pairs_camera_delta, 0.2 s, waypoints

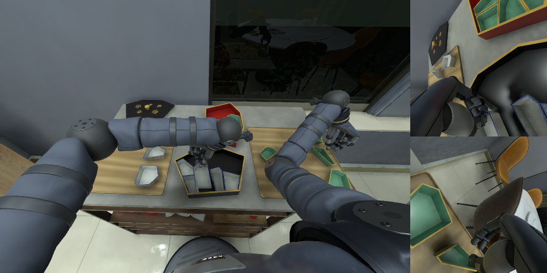R 535 44 623, -6 89 45, 99 0 15, 14, tips 15 33 124, 23 61 126, 6 61 125, -10 40 66, -22 39 60. L -18 100 558, -25 86 44, 40 51 -76, 0, tips 15 -39 123, 23 -53 125, 7 -52 125, -10 -42 56, -22 -42 51. Base. Head -16 49. Camera 1369, 0 -66 -75

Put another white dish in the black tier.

R: position x=+0 y=+1 z=+0 rotation rx=+0.1 ry=+0.1 rz=-0.1 grip=-1 thumb thumb_x=+0 thumb_y=+1 thumb_z=+0 middle middle_x=+0 middle_y=-1 middle_z=+0 ring ring_x=+0 ring_y=+1 ring_z=-1 little little_x=+0 little_y=+1 little_z=+0 | L: position x=+9 y=+0 z=+2 rotation rx=+0.4 ry=-2.8 rz=-3.3 grip=+1 thumb thumb_x=+1 thumb_y=-12 thumb_z=-5 index index_x=-1 index_y=+7 index_z=-3 middle middle_x=-1 middle_y=+6 middle_z=-3 ring ring_x=+0 ring_y=+0 ring_z=+0 little little_x=+1 little_y=+0 little_z=+1 | base forward=+0 left=+0 turn_left=+0.0
